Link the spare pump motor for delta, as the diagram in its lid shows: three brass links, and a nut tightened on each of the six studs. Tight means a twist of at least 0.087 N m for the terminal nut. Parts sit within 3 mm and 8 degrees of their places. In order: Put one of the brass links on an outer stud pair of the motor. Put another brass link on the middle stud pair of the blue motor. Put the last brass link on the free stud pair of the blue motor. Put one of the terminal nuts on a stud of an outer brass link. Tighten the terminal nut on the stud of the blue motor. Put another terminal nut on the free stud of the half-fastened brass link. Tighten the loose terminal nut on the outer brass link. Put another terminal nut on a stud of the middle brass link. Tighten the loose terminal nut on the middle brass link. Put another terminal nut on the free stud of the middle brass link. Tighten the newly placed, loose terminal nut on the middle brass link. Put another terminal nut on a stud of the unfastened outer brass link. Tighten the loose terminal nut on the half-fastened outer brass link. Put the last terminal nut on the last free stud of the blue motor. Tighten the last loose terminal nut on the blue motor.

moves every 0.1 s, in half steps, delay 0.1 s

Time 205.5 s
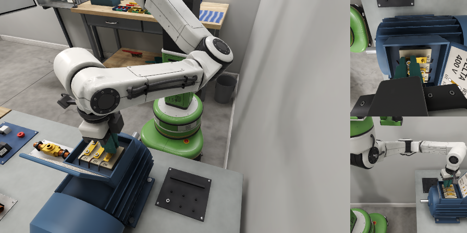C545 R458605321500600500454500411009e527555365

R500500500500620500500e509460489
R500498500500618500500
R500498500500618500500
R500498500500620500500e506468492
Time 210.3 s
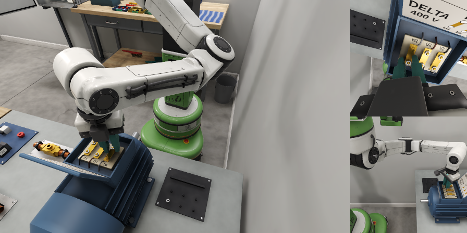C545 R458604321500600500408500461016e524563367

R500500500500382500500
R498500500500382500500e477540511
R500498500500382500500
R500498500500380500500e475538511
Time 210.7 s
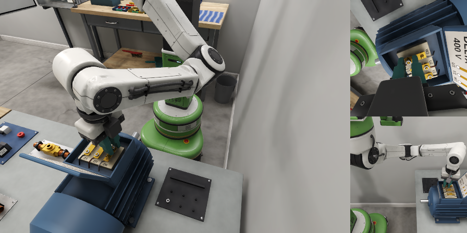C545 R458604321500600500481500402016e520572369

R500500502500398500500
R500500500500444498500e490514503
R500500500
hold
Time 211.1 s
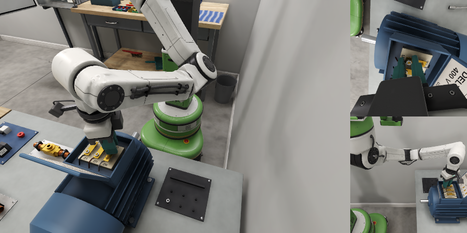C545 R458604321501600500517500401016e517576370

hold
R500500500500500502484
hold
R500498500500500500500
hold
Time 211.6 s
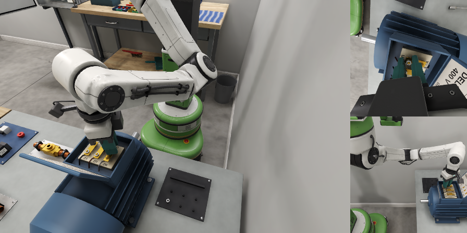C545 R458605321500600500517500401010e517576371

hold
hold
R500498500500518500500e518476493
R498498500500564500500e551416475
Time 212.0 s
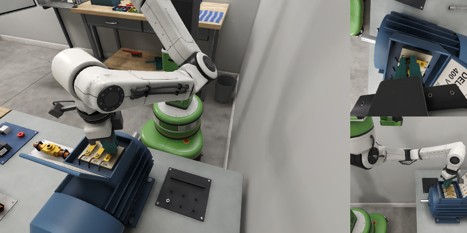C545 R458605321500600500512500401009e518574370

R500498500500602500500e566370464
R500498500500616500500e546388469
R500498500500618500500
R500498500500620500500e511458487
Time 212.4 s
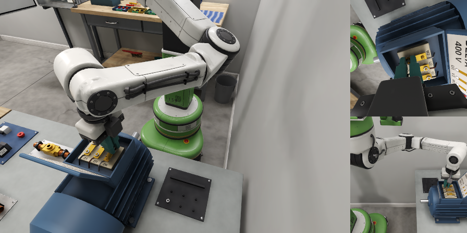C545 R458605321500600501429500429009e528554364

R500498500500620500500
R500498500498618500500e508464492
R500498500498618500500
R500498500500620500500
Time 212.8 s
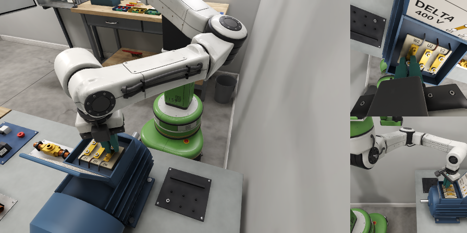C545 R458605321500600500400500509009e529547363

R500498500500618500500e504470492
R500498500500616500500
R500498500500614500500e500488496
R500498500500616500500
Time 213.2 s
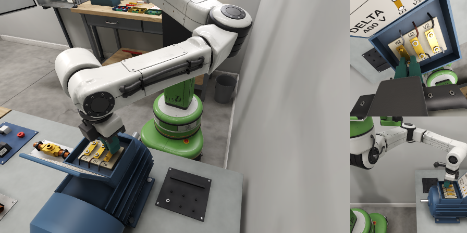C545 R458605321500600500433500574009e530542361

R498498500500618500500
R498498500500618500500e502474494
R498498500500618500500
R498498500500620500500
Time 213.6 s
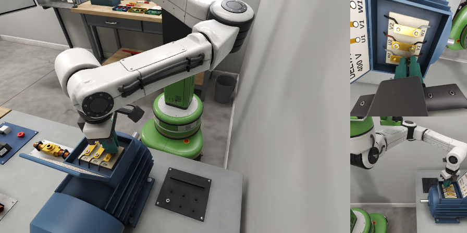C545 R458605321500600500513500599009e530538360

R498498500500620500500e504476496
R498496500500620502500
R498496500500618502500e502502502
R498496502500618500500
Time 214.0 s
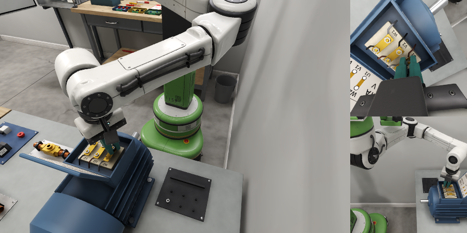C545 R458605320500600500590500544009e530535360

R498496502500618500500
R498496502500620500500
R500496502502606500500e502502502
R500496502502562500500
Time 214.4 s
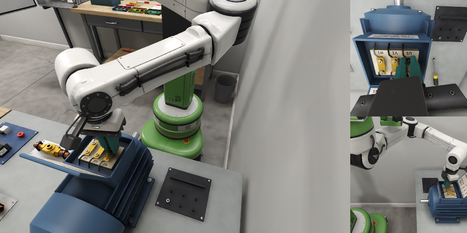C545 R458605320500600500596499473009e530535359

hold
hold
R500496502500500500510
R500496502500500500507
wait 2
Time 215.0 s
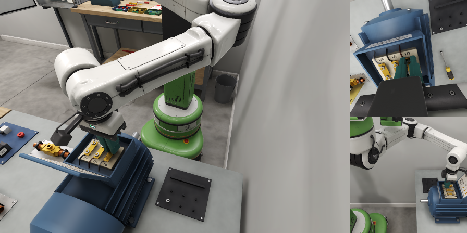C545 R458605320500600500593500464009e530535360

hold
R500498500500498500500
R500500500500496500500
R500500500500464500500
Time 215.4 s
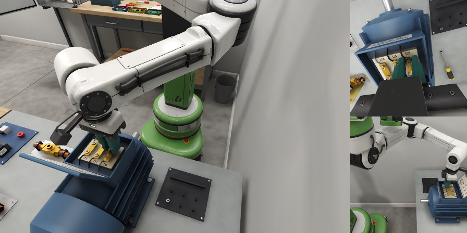C545 R458604321500600500594500465016e530535360

R502500500500418500500
R502500500500390500500
R500500500500382500500
R500498500500382500500e498520504
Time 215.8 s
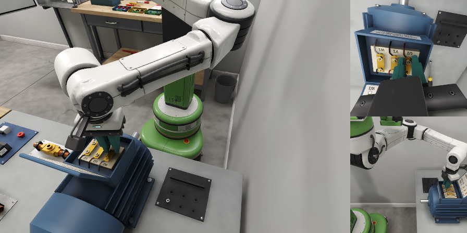C545 R458604320500600500594500535016e530540361

R500500502500382500500
R500500502500382500500
R500500502500380500500e496524506
R500498500500380498500
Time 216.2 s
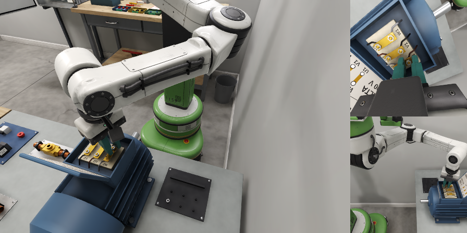C545 R458605321500600500534500594016e530545362

R500498500500382498500
R500500500500382500500
R500500500500382500500e494530508
R500500502500380500500
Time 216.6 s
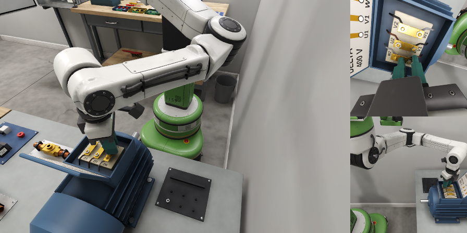C545 R458604321500600500460500591016e528552364

R498500500500380500500
R498500500500382500500e490534509
R500500500500382500500
R500498500500382498500
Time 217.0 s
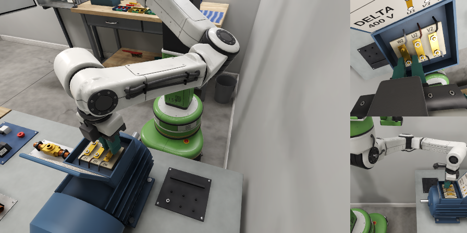C545 R458605321500600500401500517016e526559366

R498498500500382500500e484536509
R498500500500382500500
R502500500500380500500
R500500502500380500500e479540511
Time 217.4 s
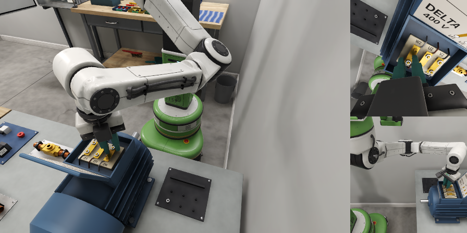C545 R458604321500600500417500444016e522568368

R500500502500382500500
R500500500500382500500
R498500500500384500500e478528507
R498500500500416498500
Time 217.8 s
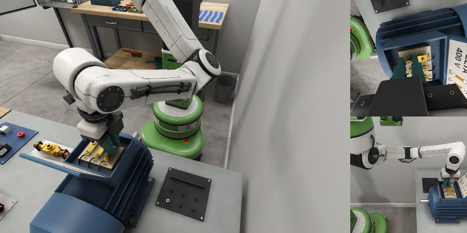C545 R458605321499600500489500401016e517576371

R500498500500462498500
hold
hold
R500500500500502500484e506494500
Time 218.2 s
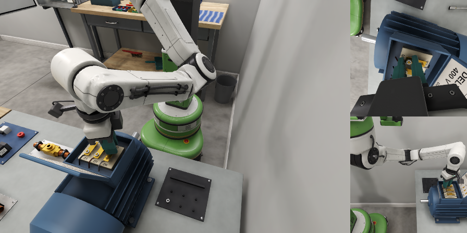C545 R458604321500600500517500401016e516577370

hold
hold
hold
hold
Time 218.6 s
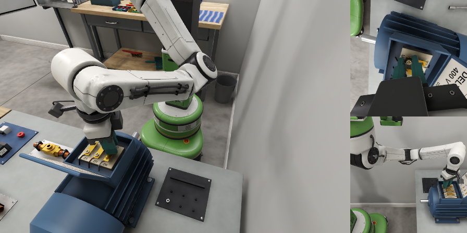C545 R458605321500600500516500401010e517576370

hold
hold
R500498500500534500500e529456486
R500498500500582500500e562390468
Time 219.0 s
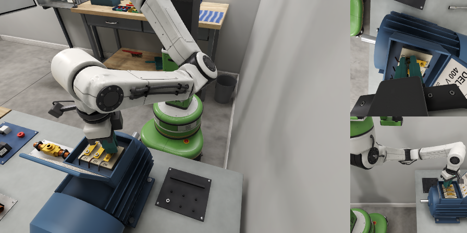C545 R458605321500600500498500400009e519573369

R502498500500610500500e562370464
R502498500500618500500e537408476
R502498500500620500500
R500498500498620500500e509460489
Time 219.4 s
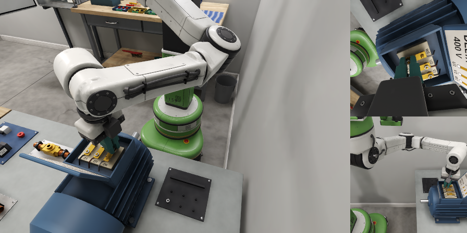C545 R458605321500600501423500436009e528553364

R500498500498618500500
R500498500500618500500
R500498500500618500500e506468492
R500498500500618500500
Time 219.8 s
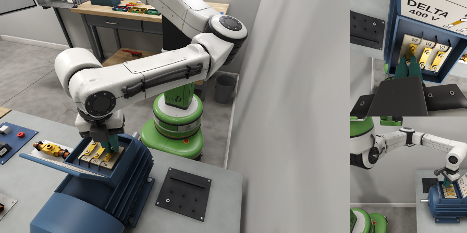C545 R458605321500600500400500507009e529546363

R500498498498618500500e504468492
R500498498498616500500
R500498500500616500500e500488496
R500498500500616500500
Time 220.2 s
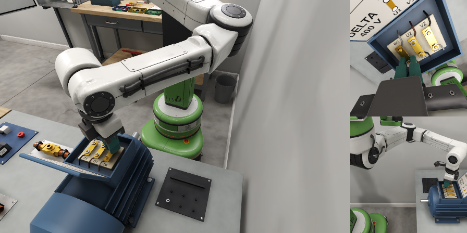C545 R458605321500600500449500586009e530542361

R498498500500618500500
R498498500500618500500e502474494
R498498500500618500500
R498498500500620500500
